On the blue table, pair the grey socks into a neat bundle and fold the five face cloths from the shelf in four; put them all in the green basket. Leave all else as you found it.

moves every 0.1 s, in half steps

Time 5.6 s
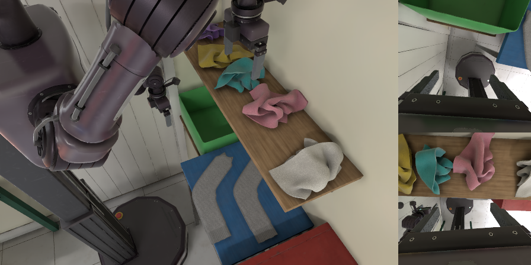C553 R523608387500600500548500412110e489533318 L452710434500600500548500412110e367663406

R497498498 L498498499
E491500
E469499
R497500500 E437498
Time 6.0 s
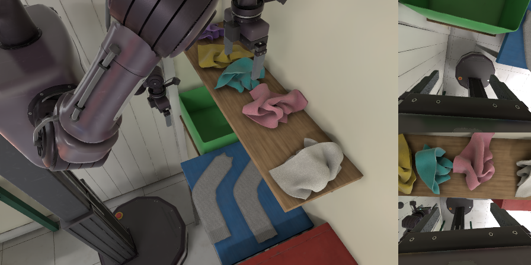C553 R523608387500600500548500412110e489533318 L452709434500600500548500412110e367663406

E404497
E377496
L498500499 E361495
E357495
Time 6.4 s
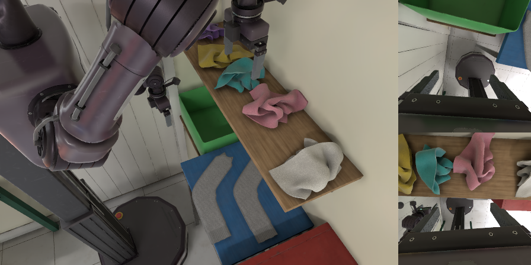C553 R523608387500600500548500412110e489533318 L452710434500600500548500412110e367663406

E366496
E387497
E418497
hold
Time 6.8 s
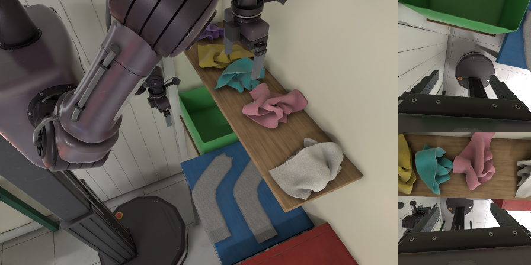C553 R523608387500600500548500412110e489533318 L452710434500600500548500412110e367663406

hold
hold
hold
hold
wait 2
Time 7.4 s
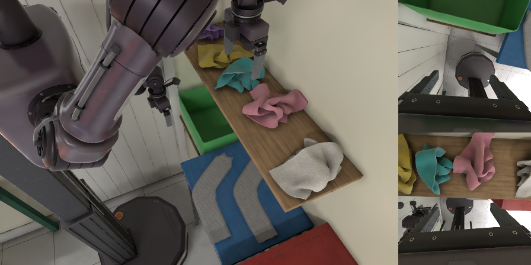C553 R523608387500600500548500412110e489533318 L452710434500600500548500412110e367663406

B499498499
B497490495
B492478489
B487465483
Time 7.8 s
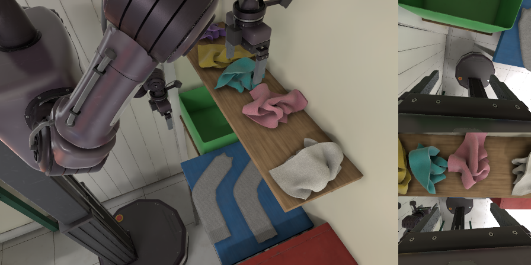C553 R524608380500600499546499411110e489533312 L455710428500600499546499411110e368663402

B483456478
B482451475
R499498489 B482451475
B483455478
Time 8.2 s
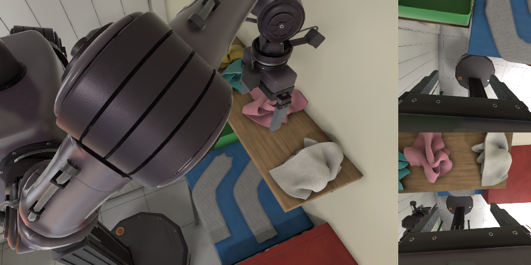C553 R529608344500600501539501408110e488533283 L463709398500600501539501408110e374663382

B487465483
B492478489
B497492495
hold
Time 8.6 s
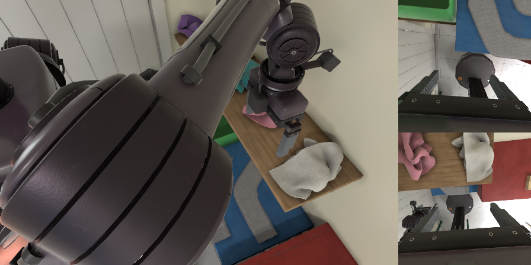C553 R529608333500600500537500407110e487533270 L465709388500600500537500407110e377663371

hold
hold
hold
hold
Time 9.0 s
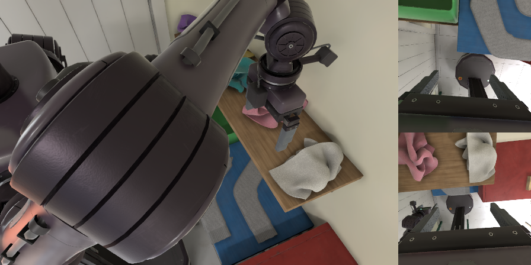C553 R529608334500600500537500407110e487533270 L465710390500600500537500407110e377663372

hold
hold
hold
hold
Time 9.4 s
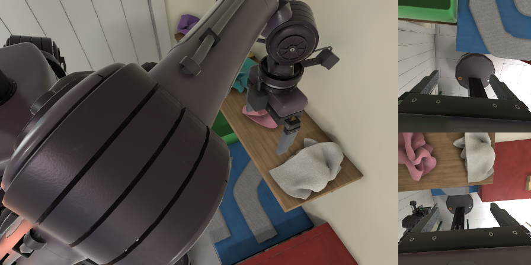C553 R529608333500600500537500407110e487533270 L465710389500600500537500407110e377663372

E507500
R496498498 E529500
E561500
E595500
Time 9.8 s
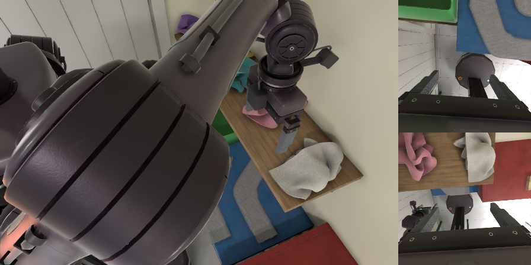C553 R529608334500600500537500407110e487533270 L465710389500600500537500407110e377663372

E620500
E633500
E632500
E616500
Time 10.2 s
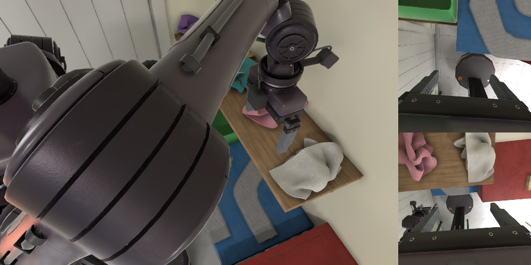C553 R529608334500600500537500407110e487533270 L465710389500600500537500407110e377663372

E587500
E552500
hold
hold
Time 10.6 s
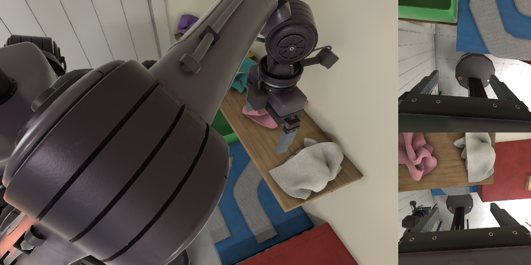C553 R529608334500600500537500407110e487533270 L465710389500600500537500407110e377663372

hold
hold
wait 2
R480512492501500496460
R458530486503500493460
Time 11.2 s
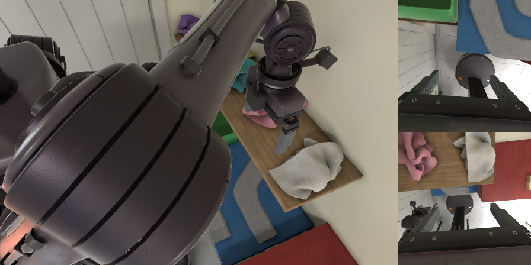C553 R528609333501600500537500407110e487533267 L465710389500600500537500407110e377663372

R442548477504500489460
R433564473505500487500
R448574479506500485460e512526453
R470580490506500485468e521530474
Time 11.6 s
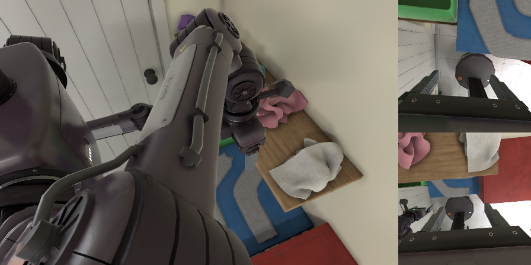C553 R516623328511599504537500407077e489538255 L465709389500600500537500407110e377663372

R486582499505500487500e552566482
R497580503507500488500e578610484
R504580501507500488500e578634488
R503582499505500487500e564640495
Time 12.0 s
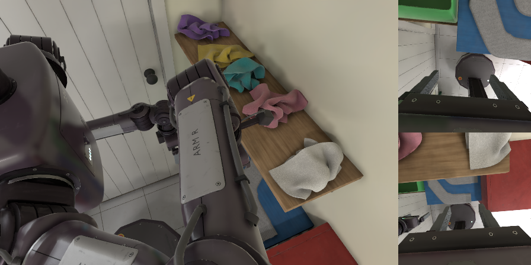C553 R515641329520598508537500407060e503559251 L466710389500600500537500407110e377663372

R501586498505500487500e545632496
R498594499505500487500e527612498
R497600501504500484500e515576506
R499602504504500484500e509544510
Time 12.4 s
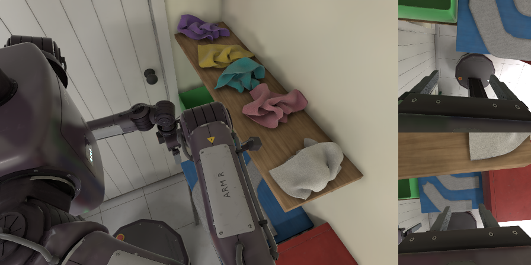C553 R516662328530595512536500407060e510583251 L465710389500600500537500407110e377663372

R500600504506500485500e505536509
R503600503506500485500e503552503
R504600501505500487500
R506598502505498487500
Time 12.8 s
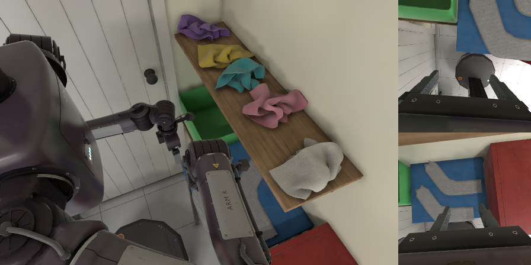C553 R517684329540590515536500407060e511594253 L465710389500600500537500407110e377662372

R507596503506498485500
R509598504508500486500
R509594506507500488500
R509588504504498489500e490550503
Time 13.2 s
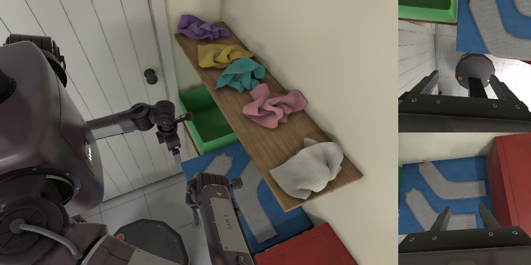C553 R519705330548585519536500407060e509606253 L465710389500600500537500407110e377662372

R509572504504498489500
R507552503504500491500
R505530504
R502514501
